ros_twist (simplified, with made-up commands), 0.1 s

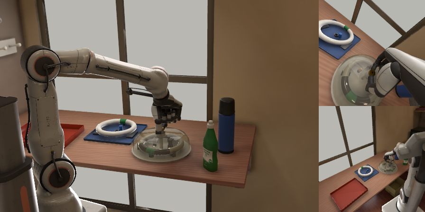R 520 -170 849, -1 0 -100, 98 17 -1, 10, tips 24 43 154, 25 86 157, 9 62 91, -14 58 81, -31 58 74. Base. Camera -749 -806 1433, 85 43 -31, 44 -90 -3

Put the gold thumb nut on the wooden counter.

twist: {linear: {x: -0.002, y: 0.000, z: 0.013}, angular: {x: 0.00, y: 0.00, z: 0.00}}
gripper: {position: 0.000}
thumb: {thumb_x: 0.000, thumb_y: 0.000, thumb_z: 0.000}
index: {index_x: 0.000, index_y: 0.000, index_z: 0.000}
middle: {middle_x: 0.000, middle_y: 0.015, middle_z: -0.016}
ring: {ring_x: -0.003, ring_y: 0.011, ring_z: -0.009}
little: {little_x: -0.005, little_y: 0.008, little_z: -0.009}
cmd_vel: {linear: {x: 0.000, y: 0.000}, angular: {z: 0.00}}
